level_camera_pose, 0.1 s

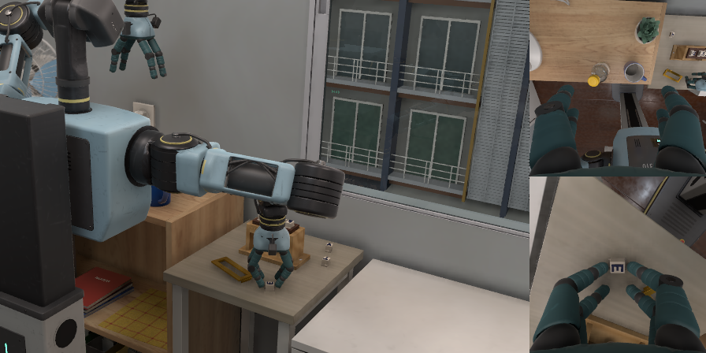R 40 733 1375, 0 100 0, -100 0 -2, 24, tips 18 -20 131, 19 20 131, -19 20 131, -19 -20 131. L -313 308 1674, 0 100 0, 88 0 -48, 112, tips 19 66 131, 19 -66 131, -19 -66 131, -19 66 131. Base. Camera 753, 1 33 94, 100 -4 0
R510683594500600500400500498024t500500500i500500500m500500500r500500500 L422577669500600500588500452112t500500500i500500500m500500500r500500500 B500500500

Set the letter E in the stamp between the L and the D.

R510683594500600500400500498015t500505500i500494500m500496500r500505500
